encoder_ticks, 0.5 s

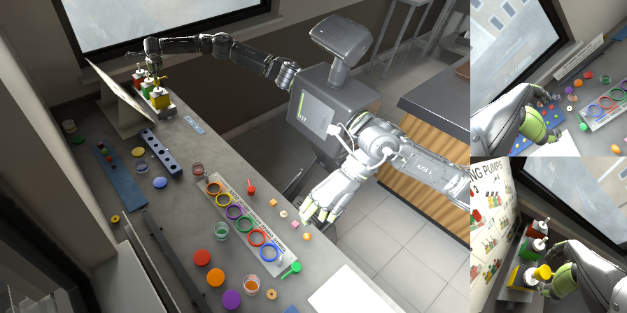R joints 115 61 -120 45 67 -89 82, 460 -707 214, -3 0 -100, -20 -98 1, 47, tips 15 16 124, 24 77 125, 7 78 125, -10 41 64, -22 40 58. L joints 144 73 -109 113 93 -85 39, 422 330 347, 1 1 -100, -100 0 -1, 59, tips 15 -10 124, 24 -84 126, 7 -84 125, -10 -40 66, -21 -39 59. Torso joints 450. Base. Camera 810 539 962, -38 -57 -73, -84 55 1
3354,2739,685,2556,2806,1036,2976,47,15,16,124,24,77,125,7,78,125,-10,41,64,-22,40,58,3684,2875,812,3336,3108,1075,2495,59,15,-10,124,24,-84,126,7,-84,125,-10,-40,66,-21,-39,59,450,0,0,2048

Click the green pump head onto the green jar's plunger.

3489,2833,682,2908,2775,972,2980,47,14,15,125,24,78,125,7,78,125,-10,40,66,-21,40,59,3684,2875,812,3335,3108,1076,2494,59,15,-10,124,24,-85,126,7,-84,125,-10,-40,66,-22,-39,59,450,0,0,2048
